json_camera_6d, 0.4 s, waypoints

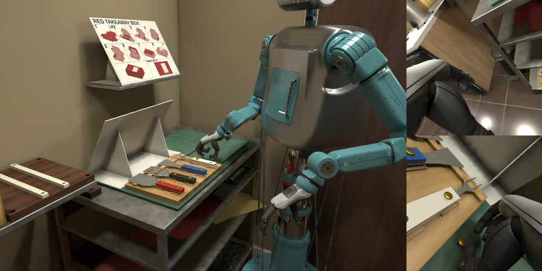R 16 103 1366, -8 94 34, -94 -18 28, 12, tips 17 28 106, 17 66 108, 6 43 74. L 235 273 896, 0 95 32, 96 -8 25, 96, tips 15 12 123, 21 -106 124, 4 -106 125. Base. Camera 1432, 0 -95 -32
{"right": {"position": [0.016, 0.103, 1.366], "rotation": [-0.326, 0.301, -0.896, -0.942, -0.181, 0.282], "gripper": 0.012, "thumb": [0.017, 0.028, 0.106], "index": [0.017, 0.066, 0.108], "middle": [0.006, 0.043, 0.074]}, "left": {"position": [0.235, 0.273, 0.896], "rotation": [-0.264, -0.314, 0.912, 0.964, -0.082, 0.251], "gripper": 0.096, "thumb": [0.015, 0.012, 0.123], "index": [0.021, -0.106, 0.124], "middle": [0.004, -0.106, 0.125]}, "base": [0.000, 0.000, 0.000]}

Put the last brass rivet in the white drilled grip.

{"right": {"position": [0.014, 0.122, 1.365], "rotation": [-0.334, 0.308, -0.891, -0.939, -0.186, 0.288], "gripper": 0.013, "thumb": [0.018, 0.027, 0.107], "index": [0.018, 0.067, 0.108], "middle": [0.006, 0.043, 0.074]}, "left": {"position": [0.235, 0.273, 0.896], "rotation": [-0.264, -0.313, 0.912, 0.964, -0.082, 0.251], "gripper": 0.096, "thumb": [0.015, 0.012, 0.123], "index": [0.021, -0.106, 0.124], "middle": [0.004, -0.106, 0.125]}, "base": [0.000, 0.000, 0.000]}
